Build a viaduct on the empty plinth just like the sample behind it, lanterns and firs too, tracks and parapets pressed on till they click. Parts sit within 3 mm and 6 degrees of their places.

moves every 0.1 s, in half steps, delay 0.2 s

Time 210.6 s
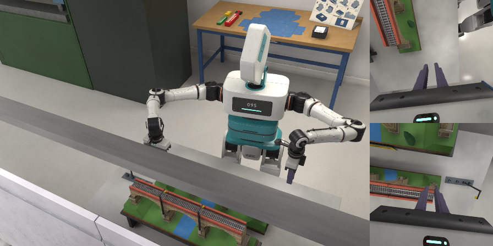C541 R443814533499600498412501548020e443761606 L600812496500600500548500588022e669761520

R405516550e493504538
R403516548500500503500e495506529
R407514546e498504527
R413516544
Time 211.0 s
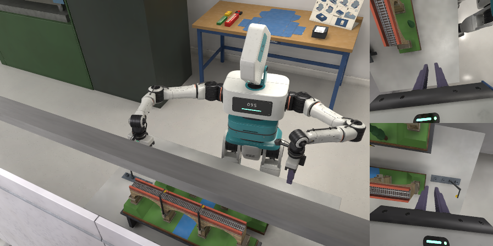C541 R424817542500600498412501548020e441763616 L600812495500600500548500588022e669761520

R422516539
R435518534
R455518524
R472518513
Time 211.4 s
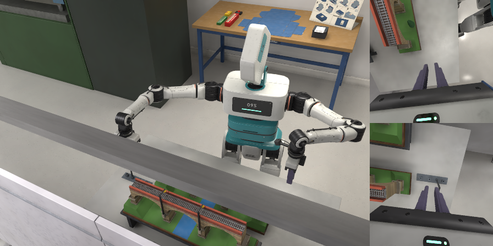C541 R403821553499600497412500548020e440764620 L600812495500600500548500588022e669762520

R486512505
hold
hold
hold
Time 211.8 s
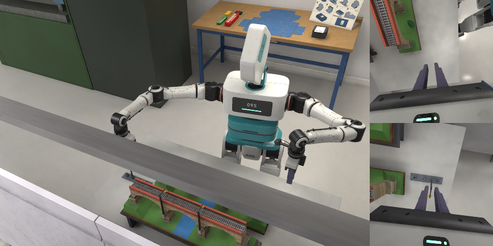C541 R398824556499600497412500548020e440765620 L600812495500600500548500588022e669762520

hold
hold
R500520500
R500540500
R499548498
